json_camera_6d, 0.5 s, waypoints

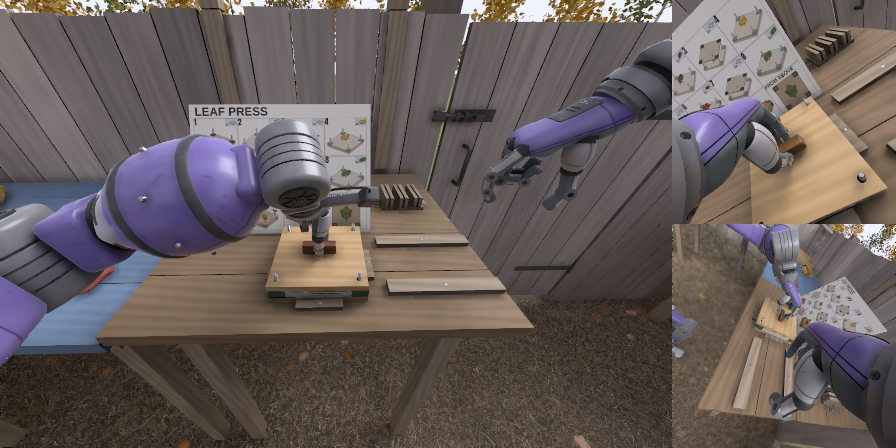R 271 -33 333, 0 82 57, -97 -14 19, 41, tips 15 8 117, 15 85 118, 7 44 74, -10 41 66. L -31 40 427, 0 81 58, 2 58 -81, 13, tips 14 -33 124, 23 -61 125, 6 -61 124, -10 -43 56. Base. Head 0 35. Camera 336, 0 -82 -57
{"right": {"position": [0.271, -0.033, 0.333], "rotation": [-0.237, 0.555, -0.798, -0.972, -0.137, 0.193], "gripper": 0.041, "thumb": [0.015, 0.008, 0.117], "index": [0.015, 0.085, 0.118], "middle": [0.007, 0.044, 0.074], "ring": [-0.010, 0.041, 0.066]}, "left": {"position": [-0.031, 0.040, 0.427], "rotation": [1.000, -0.015, 0.014, 0.020, 0.580, -0.814], "gripper": 0.013, "thumb": [0.014, -0.033, 0.124], "index": [0.023, -0.061, 0.125], "middle": [0.006, -0.061, 0.124], "ring": [-0.010, -0.043, 0.056]}, "base": [0.000, 0.000, 0.000], "head": [-0.001, 0.611]}

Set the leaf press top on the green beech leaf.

{"right": {"position": [0.271, -0.033, 0.333], "rotation": [-0.237, 0.555, -0.798, -0.972, -0.137, 0.193], "gripper": 0.042, "thumb": [0.015, 0.008, 0.117], "index": [0.015, 0.086, 0.119], "middle": [0.007, 0.044, 0.074], "ring": [-0.010, 0.041, 0.066]}, "left": {"position": [-0.031, 0.040, 0.427], "rotation": [1.000, -0.014, 0.014, 0.020, 0.579, -0.815], "gripper": 0.030, "thumb": [0.014, -0.024, 0.124], "index": [0.023, -0.069, 0.125], "middle": [0.006, -0.069, 0.125], "ring": [-0.010, -0.042, 0.060]}, "base": [0.000, 0.000, 0.000], "head": [0.000, 0.611]}
